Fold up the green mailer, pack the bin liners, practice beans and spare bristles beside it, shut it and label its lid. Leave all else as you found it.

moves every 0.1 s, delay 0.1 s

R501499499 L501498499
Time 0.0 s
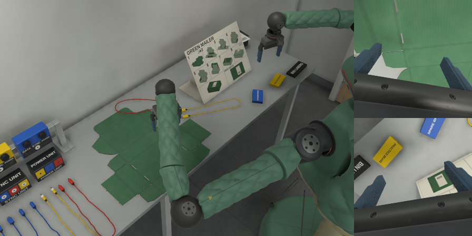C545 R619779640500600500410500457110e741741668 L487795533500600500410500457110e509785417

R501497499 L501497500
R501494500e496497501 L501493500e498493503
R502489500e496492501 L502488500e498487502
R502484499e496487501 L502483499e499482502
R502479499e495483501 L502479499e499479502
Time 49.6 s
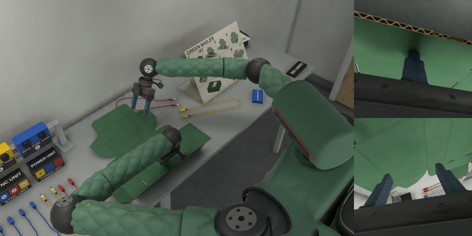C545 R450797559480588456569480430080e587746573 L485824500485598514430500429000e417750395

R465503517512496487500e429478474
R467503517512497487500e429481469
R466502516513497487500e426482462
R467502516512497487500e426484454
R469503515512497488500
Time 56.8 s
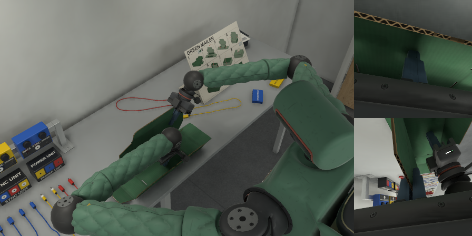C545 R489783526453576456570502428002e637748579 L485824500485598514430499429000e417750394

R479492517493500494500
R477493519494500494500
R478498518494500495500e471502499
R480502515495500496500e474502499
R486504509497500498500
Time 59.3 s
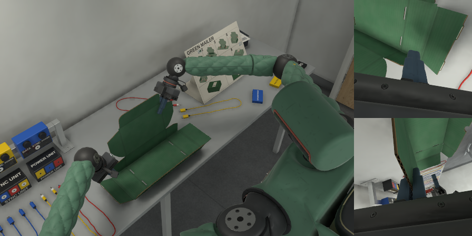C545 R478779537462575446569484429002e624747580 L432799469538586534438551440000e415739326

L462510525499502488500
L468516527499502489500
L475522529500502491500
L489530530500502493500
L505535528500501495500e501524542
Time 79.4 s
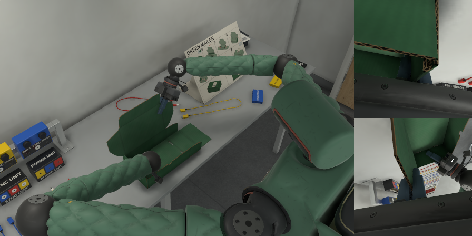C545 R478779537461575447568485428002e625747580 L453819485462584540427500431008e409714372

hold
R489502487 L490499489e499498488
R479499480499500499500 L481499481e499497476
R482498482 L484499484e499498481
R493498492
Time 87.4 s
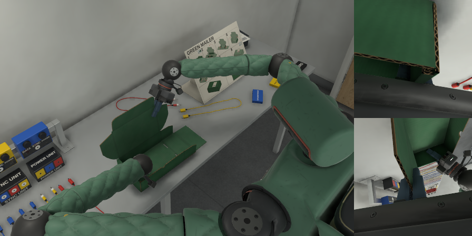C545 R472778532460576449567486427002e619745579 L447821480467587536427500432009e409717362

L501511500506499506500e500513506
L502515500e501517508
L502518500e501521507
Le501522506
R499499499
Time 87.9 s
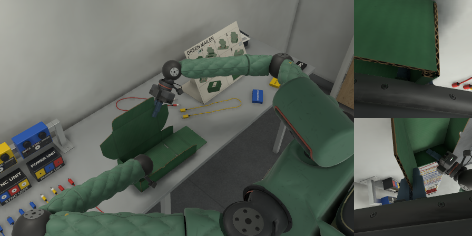C545 R472779532460576449567486427002e619745579 L447821480466587537427500432009e409717363

hold
hold
L501517500506499505540
L501517500506499505540
L501517499505499506540
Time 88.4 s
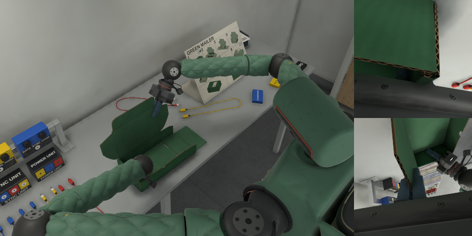C545 R472779532460576449567486427002e618745579 L447822481467587537427501432043e409718363

L500517499505499506540
L500516499505499506540
L500516499505499507540
L500516499505499507527
hold
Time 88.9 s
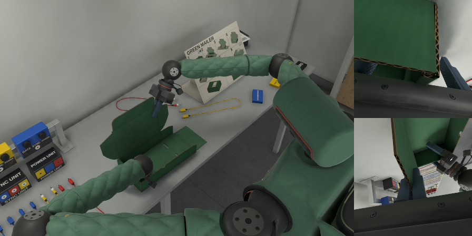C545 R472779532460576449567486427002e618745579 L447822480467587537427501432110e409718362

hold
L498516498502497510500
L496516496499496513500
Le501514520
hold
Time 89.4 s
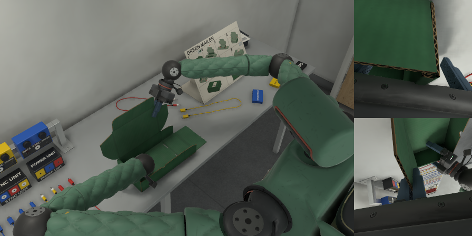C545 R472779532460576449567486428002e618745579 L447822480462586533428494431110e409717366

L499516499504498508500
hold
hold
R499499499500500500528 L504503505505499502500
R499499499501499501500 L508491509504500497500
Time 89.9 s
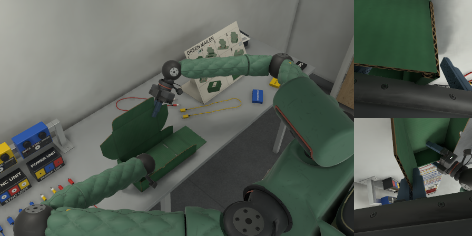C545 R472779533460576449568487428002e618745579 L447821480464587533427496432110e409716366

L511490509499499496500
R502495500e495502499 L515494504492499494500e501489525
R511480511e504492502 L518497502487499492500
R520466522500501500500 L518498502486499492500
R523463527499503498500 L515504502490499494500
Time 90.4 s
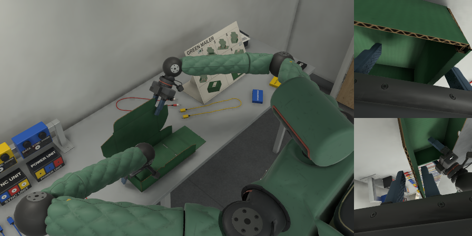C545 R477769539460576449567487427030e623741580 L455819483477596516427494431110e410711376

R522471523497506496500 L511510502493499496500
R515486517495510494500 L506514501
R510501510494513492500 L503513501
R508508507494515491500 L501510500
R508509506493516490500e505500500
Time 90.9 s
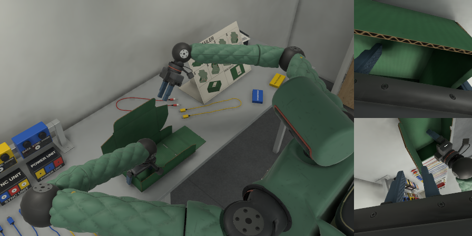C545 R483765546459577450550473418030e631738581 L458823484480597513428495431108e410713380

R508509507493516490500e504499500
R509508509493515491500e505499500
R509508508493515491500
R509508507494515491500
R509507507494515491500
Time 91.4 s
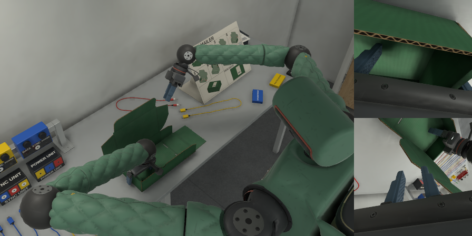C545 R488770550458577452518456412030e637736581 L458823484482597514427496431108e410714379

R509508507493515491500
R509508507493515491500
R509508507493515491500
R509507507494515491500
R509508507494516491500e503498500
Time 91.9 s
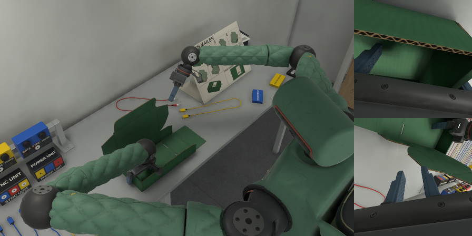C545 R493775555458578454485444418030e642736581 L458823484482597514427496431108e410714379

R508507507493516491500e503497500
R509507507493515491500e502499500
R509507507494515491500e502499500
R509508507493516490500
R509507507493515491500
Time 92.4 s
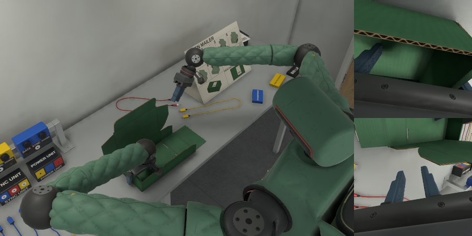C545 R498780559459580456450440438030e647734580 L458823484482597514427496431108e410714379

R508507506494514492500
R505504504496509495500
R502501501499503498500
hold
hold
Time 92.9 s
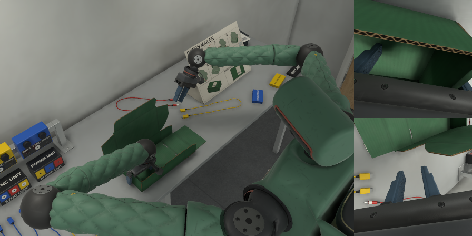C545 R499782561459581457440441446030e648733580 L458823484482597514427496431108e410714379

R498517501497498498470
R497535503494497497500
R495544504493497496500e478522499
R494542504494497497500e476519499
R489541502494498498500
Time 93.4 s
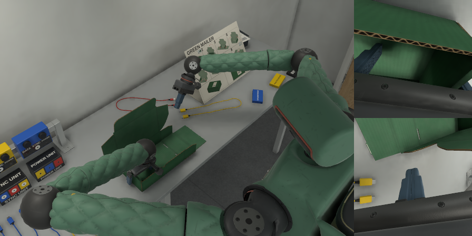C545 R497802563466577446439438450000e642741580 L458823484482597514427496431108e410714379

R483538500495498499500
R480535494496499500500
R479531487496500501500
R483523474497500501500e478518495
R490515464498500502500e487513496
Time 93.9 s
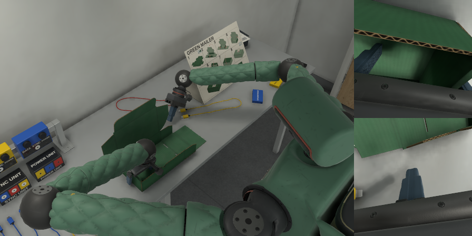C545 R487818557467573440440435454000e630753578 L458823484482597514427496431108e410714379

R505505468501501503500e505507498
R518502477503502503500e519503499
R522499481505503506500e525498500
R518499480508504507500e524498499
R510499481509504506500e514496500
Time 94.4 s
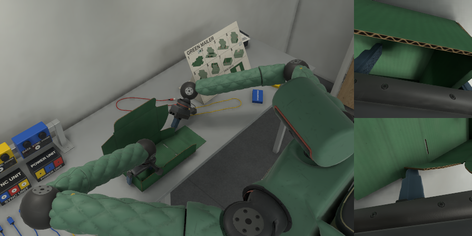C545 R494820544458574448444433451000e641752577 L458823484482597514427496431109e410714379

R502498483510503503500e502493502
R499497483510503502500
R499497483510503501500
R498496483511503500500
R497494482513503499500
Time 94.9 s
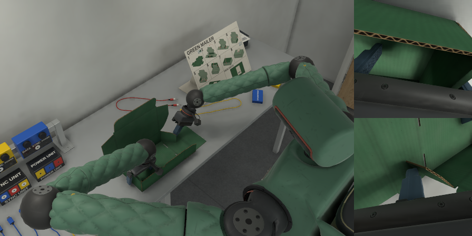C545 R494819535452581465443442442000e641748578 L458823484482597514427496431109e410714379

R496494482513503499500
R495494482513503499500
R493495484512503498500
R490495485510502497500
R489495486509502496500e466497500
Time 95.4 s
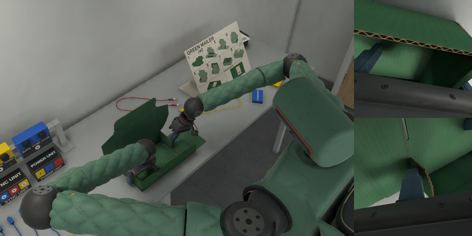C545 R490817526454588487438458434000e631746579 L458823484482597514427496431109e410714379

R487496487510502496500
R482497488512502495500
R475499489512503493500
R470500495509502494500
R470499500e460496494
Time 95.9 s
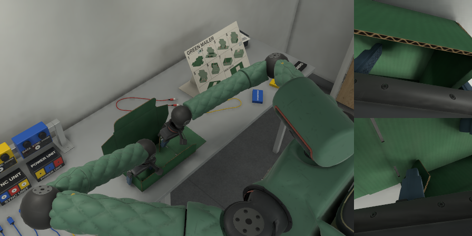C545 R479816521463593506432478430000e608744578 L458823484482597514427496431109e410714379

R482499502501500499500e478498496
hold
hold
hold
hold
